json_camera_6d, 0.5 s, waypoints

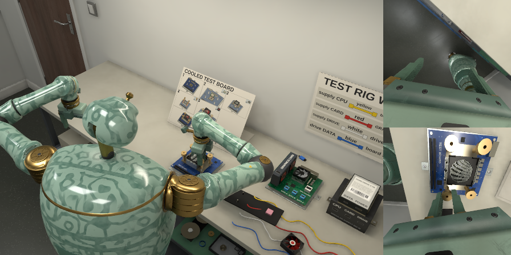R 42 140 1442, 2 76 64, 38 -60 70, 22. L -481 -1 1440, 1 77 64, 96 17 -22, 110. Base. Camera 1981, -2 -77 -64
{"right": {"position": [0.042, 0.140, 1.442], "rotation": [-0.925, -0.233, 0.299, 0.379, -0.601, 0.704], "gripper": 0.022}, "left": {"position": [-0.481, -0.001, 1.440], "rotation": [0.275, -0.619, 0.736, 0.961, 0.165, -0.220], "gripper": 0.110}, "base": [0.000, 0.000, 0.000]}

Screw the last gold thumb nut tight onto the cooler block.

{"right": {"position": [0.043, 0.144, 1.444], "rotation": [-0.925, -0.234, 0.300, 0.380, -0.601, 0.703], "gripper": 0.016}, "left": {"position": [-0.481, -0.001, 1.440], "rotation": [0.275, -0.619, 0.736, 0.961, 0.165, -0.220], "gripper": 0.110}, "base": [0.000, 0.000, 0.000]}
